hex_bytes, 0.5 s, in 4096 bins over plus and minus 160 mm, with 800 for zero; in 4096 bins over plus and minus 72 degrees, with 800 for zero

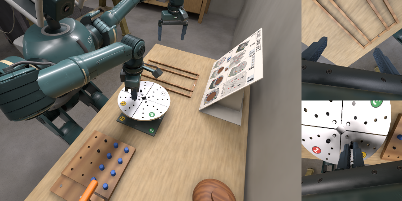R -41 481 455, 0 100 0, -6 0 -100, 8. L 122 414 796, 1 100 1, -99 1 -15, 106. Base. Camera 617, 4 75 67, 100 -5 0

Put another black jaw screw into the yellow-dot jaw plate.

7FF801867800800800FFF80080080080080080008C800800800
